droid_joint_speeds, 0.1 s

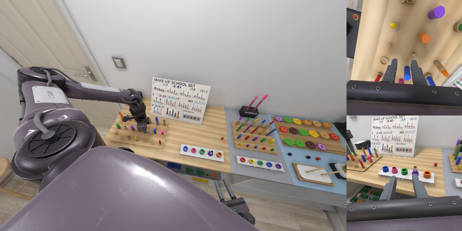R joints 23 62 -113 113 55 10 -144, 302 -102 143, 71 67 -22, 69 -73 0, 33. L joints 81 81 -119 104 -53 -10 61, 338 418 94, -1 -1 -100, 76 65 -1, 29. Torso joints 887. Base. Head 34 53. Camera 115 42 770, 50 33 -80, 55 -83 0

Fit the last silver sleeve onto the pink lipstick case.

[0.00, 0.00, 0.00, 0.00, 0.00, 0.00, 0.00, 0.70, -0.11, 0.34, 0.05, -0.44, 0.11, 0.30, -0.69, 0.74, 0.000, 0.000, 0.000, 0.00, 0.00, 0.00]
